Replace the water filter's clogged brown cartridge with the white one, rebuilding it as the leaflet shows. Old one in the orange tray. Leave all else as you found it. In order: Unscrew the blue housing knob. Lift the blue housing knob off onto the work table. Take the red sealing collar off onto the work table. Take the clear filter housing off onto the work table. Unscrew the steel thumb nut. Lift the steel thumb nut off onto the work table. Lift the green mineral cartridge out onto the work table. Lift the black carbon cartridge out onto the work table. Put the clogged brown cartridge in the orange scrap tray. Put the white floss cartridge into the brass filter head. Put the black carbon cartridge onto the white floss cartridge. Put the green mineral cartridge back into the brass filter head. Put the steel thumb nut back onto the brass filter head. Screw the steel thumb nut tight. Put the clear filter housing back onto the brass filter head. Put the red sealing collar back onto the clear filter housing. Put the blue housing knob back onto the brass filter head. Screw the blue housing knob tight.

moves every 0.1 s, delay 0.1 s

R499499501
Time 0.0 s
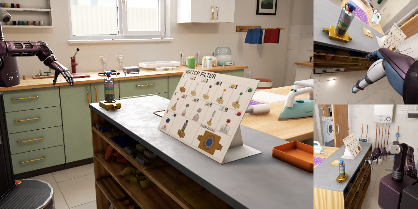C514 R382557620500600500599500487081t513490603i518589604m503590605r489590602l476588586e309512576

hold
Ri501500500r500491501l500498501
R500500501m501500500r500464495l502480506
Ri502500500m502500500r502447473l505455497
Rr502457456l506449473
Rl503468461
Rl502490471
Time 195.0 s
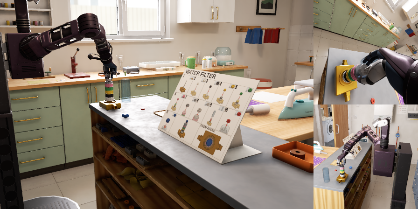C514 R433558660500600500505500600039t512513604i520565606m505565605r492534555l482533550e429490575

R499500500500457500500e510546499
R498500500500453500500t500508500i500491500m500492500
R498500501500448500500t501503500i500498500m500498500
R498499502500448500500t500501500i500497500m500498500
R498499502500456500500t500504500i500494500m500495500
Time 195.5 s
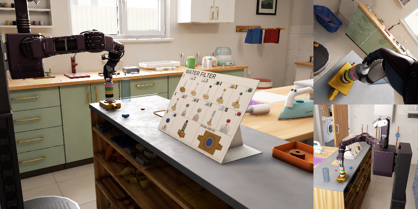C514 R434558660500600500430501571032t513517604i520561606m505561605r492534555l482533550e434506583

R498500500500468500500t500504500m500495500e504500525
R498500500500483500500t500499500m500495500
R498499500500498500500t500504499i500497499m500499499
R499500500500514499500t501510498i499495498m500497498r500500498l500500498
R499500500500528499500t501516497i499493498m500496498
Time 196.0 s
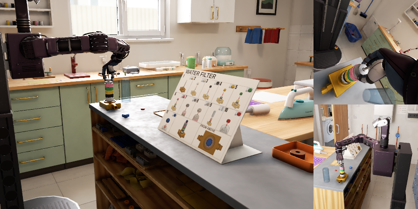C514 R433558660500600500416500555025t512518604i520556606m505556605r492534555l482533550e435506587

R499499500500542499500t502515497r500500497l501500498e493489468
R499499500500550500500i499492498m500495499l501501498
R498499500500550500500t503512498r500500498
R498500500500547500500t504513497i499491497m500494498r500500498l500500498e491477482
R498500500500544500500t504515496i498490497m500493497r500500498l500500498
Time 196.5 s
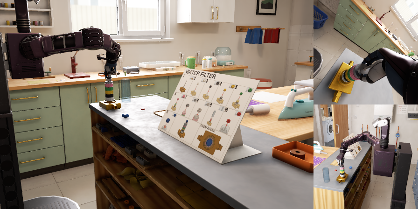C514 R434558660500600499481501598024t511520604i520556606m505556605r492534552l483533546e431498574

R497500500500542500500t505516495r500500498e493473498
R497500500500541500500t505516496r500500498l500500498
R497500500500543500500r500500498l500501498
R497499501500546499500
R497499501500550499500
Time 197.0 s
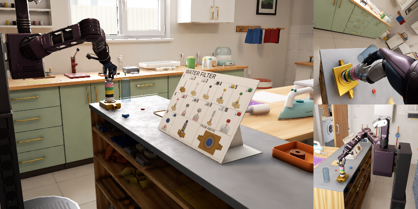C514 R434558660499600499553501585023t511520604i520556605m505556604r492534549l482534543e430492577

R497499501500553499500r500501499l500501499e508498537
R497500502500555499500e503481552
R497500502499556499500e494463564
R497499502499556499500e483455569
R497499502499556499500t506515496i499489497r499501499e473456569
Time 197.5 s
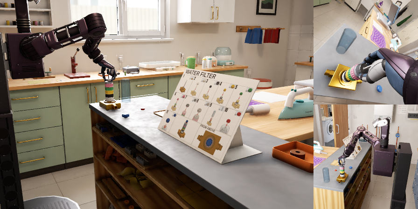C514 R434558659499600501600501505023t511520604i520557606m505556604r492535548l482535543e429481603

R498499502499556499500e469465563
R498499502499555500500e472478554
R498499502499548500500e480491539
R498499502499539500500t504513497i498490497m500493498e485496529
R499499502500525500500t502506499i499495499m500497499e489497519
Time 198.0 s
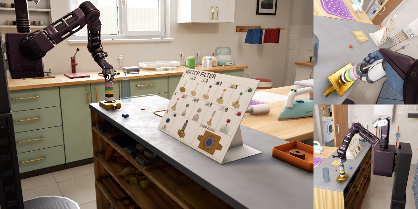C514 R433558659500600501568501427023t513520604i520557606m505556604r491536547l482535542e418470626

R499499503500511500500t499500500i500501500m500501500
Rt500498500i500503500m500503500
Rt500496500i500504500m500504500
Rt501493500i500508499m500507500r500499502l500499501
Rt501495500i500506499m500507500r500498505l500498504
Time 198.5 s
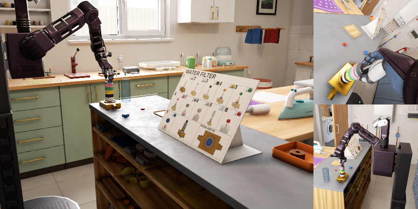C514 R434558660500600501561501421033t512516604i520562606m505562605r491535547l482535543e416470628

Ri500503500m500504500r500500504l500499503
Rr500500503l500500504
R498500500500492499500l501499503
R499500500500480499500r500500502l501499503
R499499500500466500500l501499502
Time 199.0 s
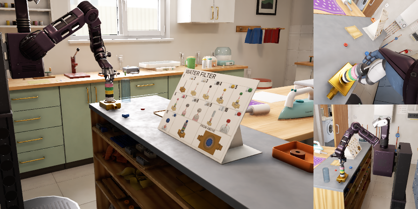C514 R434558660500600501570500429040t513513604i520565606m505566605r491534552l482533548e416469627

R499499500499454500500r500500502e508495473
R498499500500448500500r500500502l500500501
R498500500500446500500e519506454
R498500500500446500500e526519442
R499500500500446500500r500499501e530536430
